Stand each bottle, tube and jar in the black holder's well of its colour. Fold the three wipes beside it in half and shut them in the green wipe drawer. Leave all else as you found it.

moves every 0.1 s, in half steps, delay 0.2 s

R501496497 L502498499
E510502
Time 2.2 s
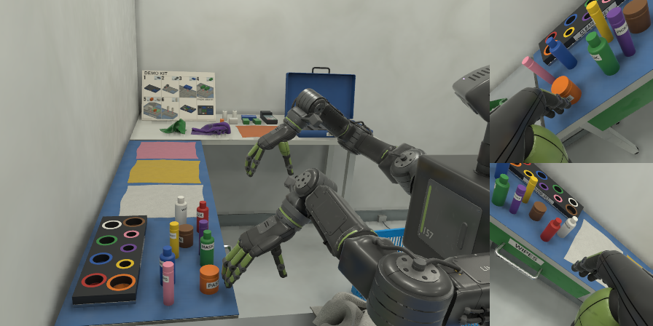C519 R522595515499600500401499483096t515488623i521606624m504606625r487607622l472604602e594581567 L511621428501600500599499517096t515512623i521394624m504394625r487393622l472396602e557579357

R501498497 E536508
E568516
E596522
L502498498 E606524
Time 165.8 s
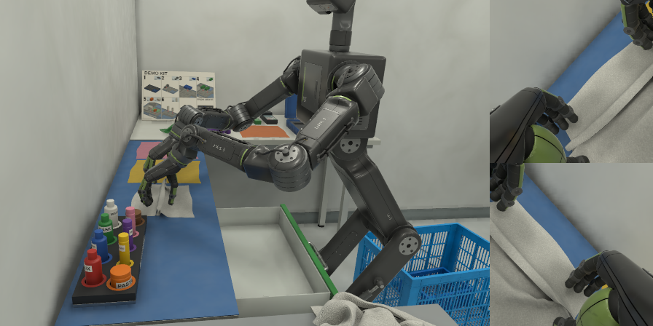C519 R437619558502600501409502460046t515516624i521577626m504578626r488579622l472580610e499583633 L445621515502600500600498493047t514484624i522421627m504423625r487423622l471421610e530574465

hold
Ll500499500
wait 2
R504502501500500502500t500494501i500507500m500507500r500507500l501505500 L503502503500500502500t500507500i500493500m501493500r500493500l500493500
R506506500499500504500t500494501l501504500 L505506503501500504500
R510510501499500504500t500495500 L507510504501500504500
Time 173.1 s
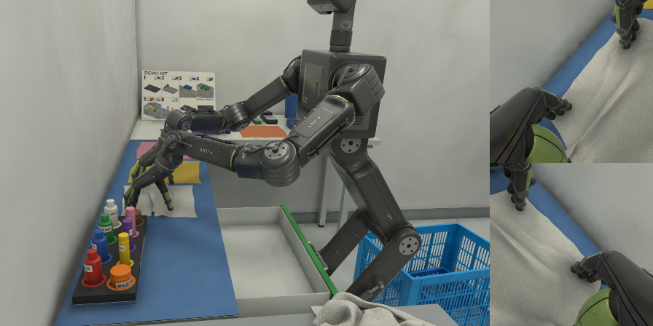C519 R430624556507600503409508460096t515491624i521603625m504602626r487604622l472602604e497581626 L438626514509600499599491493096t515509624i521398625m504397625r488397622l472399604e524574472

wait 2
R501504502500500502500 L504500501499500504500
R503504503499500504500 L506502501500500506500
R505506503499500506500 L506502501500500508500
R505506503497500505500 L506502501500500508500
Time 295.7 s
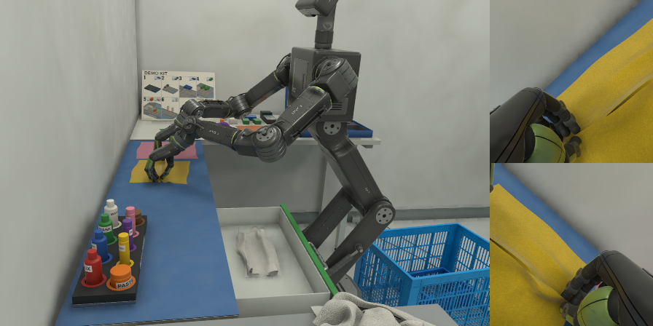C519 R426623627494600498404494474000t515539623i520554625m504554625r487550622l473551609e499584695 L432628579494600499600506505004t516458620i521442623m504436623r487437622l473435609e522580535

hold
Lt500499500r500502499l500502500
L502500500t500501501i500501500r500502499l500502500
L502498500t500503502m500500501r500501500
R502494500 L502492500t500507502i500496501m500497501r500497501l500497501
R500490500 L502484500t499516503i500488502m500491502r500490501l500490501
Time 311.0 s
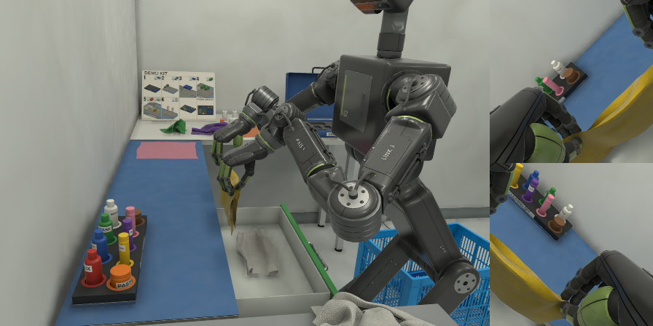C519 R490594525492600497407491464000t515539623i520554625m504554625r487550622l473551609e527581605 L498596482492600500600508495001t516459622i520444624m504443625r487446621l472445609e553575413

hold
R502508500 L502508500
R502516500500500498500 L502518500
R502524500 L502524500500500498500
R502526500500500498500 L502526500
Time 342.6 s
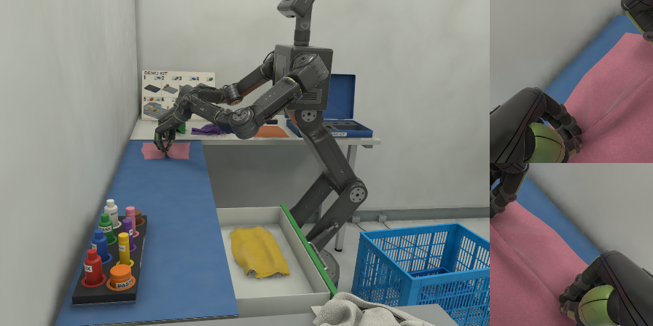C519 R417620690500600500407500463000t514540625i521550625m504550625r488551622l472553610e489580758 L424622649500600500600500496000t515458623i520444625m504444624r487449622l472447610e504579594

Rt501505499
Ri500500499
hold
Rt501504499i500501500
hold
Ri501501500
Rt500504498
Rt500503499
Ri500502500
Ri501505501r500501500l500501500
R503496497t500497500i500508501m500506501r499506500l499506500
R503496495500498502500t500487500i501517501m500513501r500513501l500512500
R501496494t500482500i501516500m500515500r500517500l500516500
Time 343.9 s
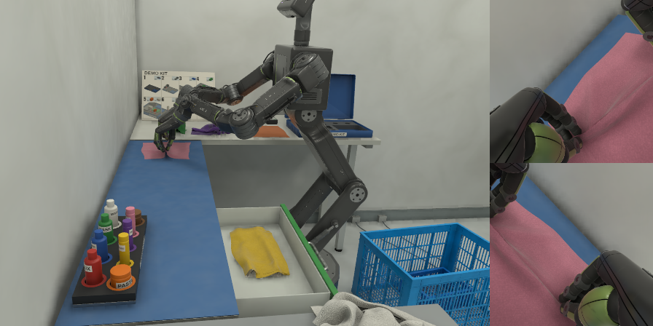C519 R417620690500600500407500463000t514540625i522550626m504550625r488552622l472553610e489580758 L424622649500600500600500496000t515458623i520444625m504444624r487449622l472447610e504579594

R501496494500498502500i500515499m500511500r501511499l500510500
R502496492500496502500i499509499m500509500r500507499l501508500
R504496493t501498500m500505500
R501496494500498502500
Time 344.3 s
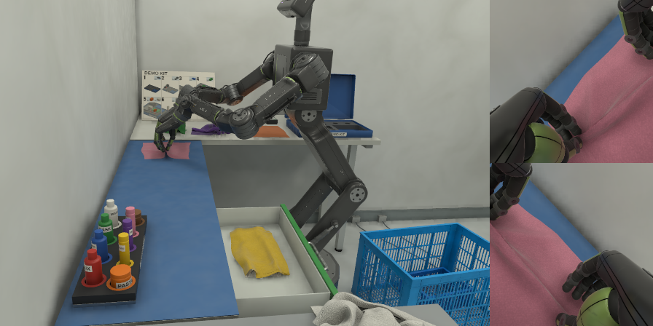C519 R417620689499600500408499462029t514524625i522568626m504566625r488568621l472569610e489580758 L424622649500600500600500496000t515458623i520444625m504444624r487449622l472447610e504579594

R501496494
Rt501501500i500499500
hold
Rt500501500
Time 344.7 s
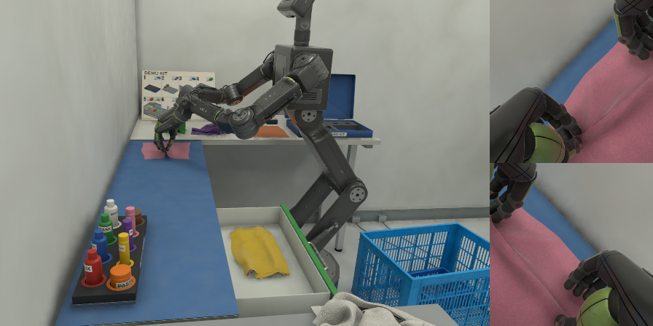C519 R417620688498600500408498460033t515523625i521571626m504570625r487570621l473572610e489580758 L424622649500600500600500496000t515458623i520444625m504444624r487449622l472447610e504579594

hold
R502498500
R502504500
R502510500
R502514499
R502514499
R502514499
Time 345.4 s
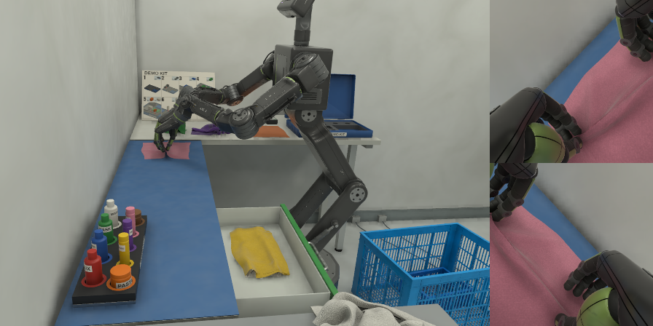C519 R417621688498600500408498460031t515524625i521570626m504570625r487570621l473572610e489581758 L424622649500600500600500496000t515458623i520444625m504444624r487449622l472447610e504579594

R502512499
R502512499
R502508500
hold
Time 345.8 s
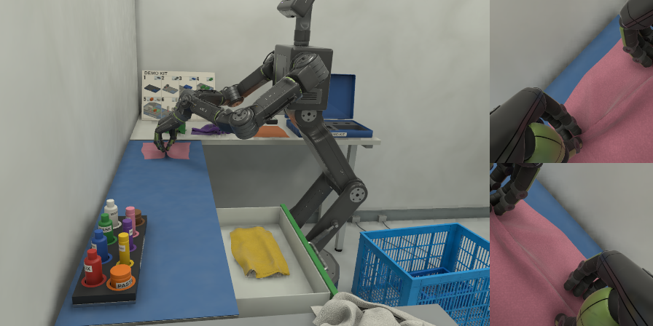C519 R417624688498600499408498460031t515524625i521570626m504570625r487570621l473572610e490582757 L424622649500600500600500496000t515458623i520444625m504444624r487449622l472447610e504579594

hold
R506504501t500509500i500491500m500491500r500492500l500493500
R508504502t500504499i500497499m500499499r500494500l500494500
R509504504t501511498i499494499m500497499r500494500l500493499
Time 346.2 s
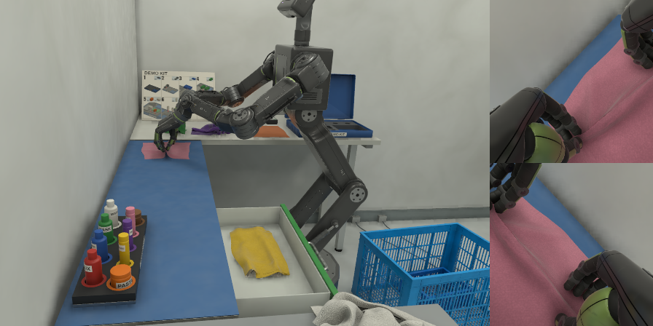C519 R417625688498600499408498460031t515524625i521570626m504570625r487570621l473572610e490582757 L424622649500600500600500496000t515458623i520444625m504444624r487449622l472447610e504579594

R507504504t502517496i499492498m500496499r500495500l500495499
R507502504t502517496l500496500
R508502502
R510500502t500506498i500496499m500497499r500497500l500497500
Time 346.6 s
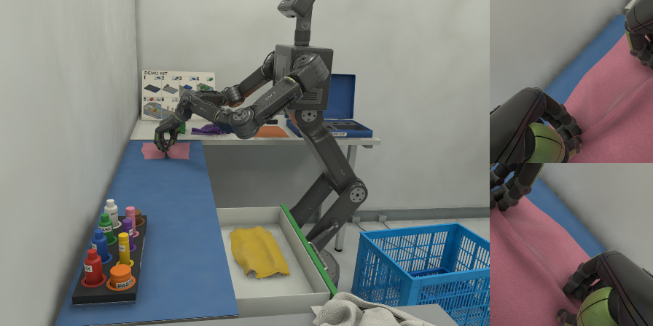C519 R419625688498600500408498460016t515532623i521562625m504565625r487562621l473564609e491583758 L424622649500600500600500496000t515458623i520444625m504444624r487449622l472447610e504579594

R510500502t500503499m500496499
R508500502t500503499i500496499r500498500l500498500
Rt500504499r500498500l500498500
Ri500495499m500499500
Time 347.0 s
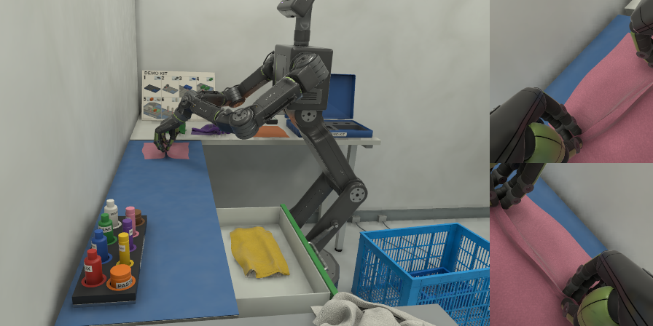C519 R419626689498600499408498460000t516544621i521558624m504560624r487558621l473560609e492583759 L424622649500600500600500496000t515458623i520444625m504444624r487449622l472447610e504579594

Rm500498500
Rr500499500l500499500
Rr500499500l500499500
Rt500503499r500498500l500499500
Rl500499500
hold
Rt500502500
hold
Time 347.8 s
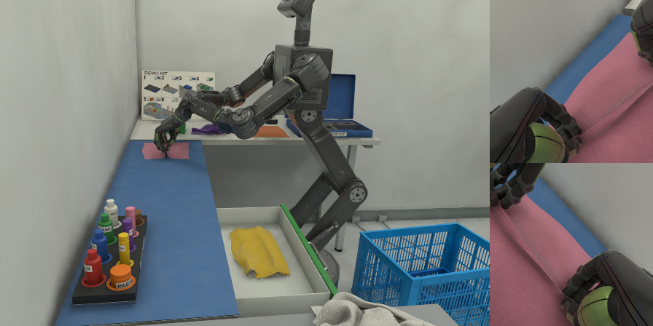C519 R420625689497600499408497460000t516544622i521558625m504558624r487554621l472557609e492583759 L424622649500600500600500496000t515458623i520444625m504444624r487449622l472447610e504579594

hold
Rl500499500
R504500501
R504496501i500496499 L502494499
R502492500t500501500m500499500 L502492499
R502486499 L502490499
R500480498r500499500 L502488499
R500476500l500499500 L502486499
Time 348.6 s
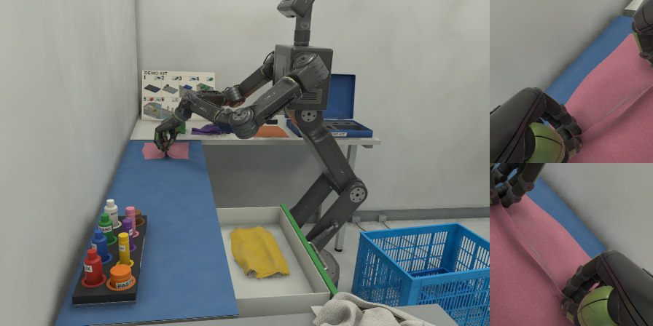C519 R420625689498600499408498460000t516543622i521557625m504557624r487554621l472556609e492583759 L424621649500600500600500496000t515458623i520444625m504444624r487449622l472447610e503579593

R500476500 L502486500
R499476498 L502486500
R499474498 L502484500
R499474498 L502482499
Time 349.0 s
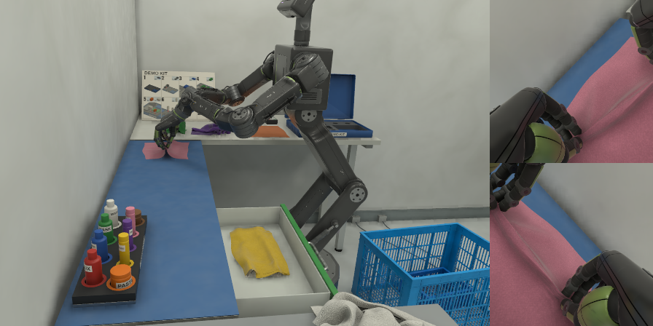C519 R420621689498600500408498460000t516543622i521557625m504557624r487553621l472555609e491582760 L424619649501600500600499496000t515458623i520444625m504444624r487449622l472447610e503578593

R498476500 L502482499
R498476500 L502482499
R496474499 L502484499
R496476499 L504484499
